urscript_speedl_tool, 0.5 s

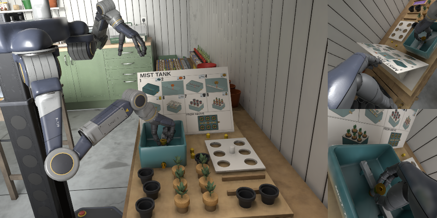R -35 492 912, 0 100 0, 80 0 60, 22, tips 16 29 124, 24 66 125, 6 65 125, -11 43 56, -22 42 51. L -168 198 1229, 0 100 0, -92 0 40, 96, tips 15 12 123, 21 -106 124, 4 -106 125, -13 -107 122, -28 -104 102. Base. Camera 560, -2 37 93, 100 6 0

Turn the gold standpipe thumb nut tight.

speedl(in_tool([0.001, -0.001, 0.000, 0.00, 0.00, 1.81]), a=5) # right
rq_move(238) # right
set_thumb([0.000, 0.004, -0.002]) # right
set_index([0.000, 0.000, 0.000]) # right
set_middle([0.000, 0.000, 0.000]) # right
set_ring([0.000, 0.000, 0.000]) # right
set_little([0.000, 0.000, 0.000]) # right
speedl(in_tool([-0.001, 0.000, 0.000, 0.00, 0.00, 0.00]), a=5) # left
rq_move(0) # left
set_thumb([0.000, 0.000, 0.000]) # left
set_index([0.000, 0.000, 0.000]) # left
set_middle([0.000, 0.000, 0.000]) # left
set_ring([0.000, 0.000, 0.000]) # left
set_little([0.000, 0.000, 0.000]) # left
set_base([0.000, 0.000, 0.000])
